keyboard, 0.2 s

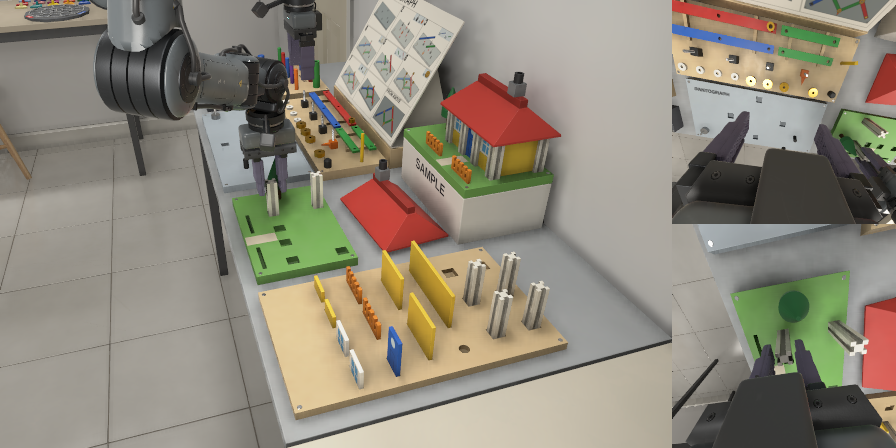R -128 544 953, 0 100 0, 95 0 31, 31. L -80 415 1254, 0 100 0, 30 0 -95, 94. Base. Camera 611, 0 55 83, 100 1 0

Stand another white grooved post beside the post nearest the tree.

R> r12
